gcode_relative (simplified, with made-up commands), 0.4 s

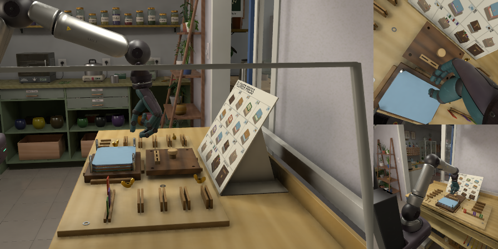R 590 0 138, -51 0 -86, 86 -5 -51, 16, tips 15 31 125, 24 62 125, 7 62 125, -10 40 66, -22 39 60. Base. Camera 615 -1172 427, 10 97 -23, 99 -11 -1

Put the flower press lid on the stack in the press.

G91 G1 X18.2 Y0.5 Z-7.9 A-0.4 B-5.4 C-12.6 S57.6
M100 (thumb) 0.0 -21.1 0.0
M100 (index) 0.0 21.2 0.1
M100 (middle) 0.0 21.2 0.1
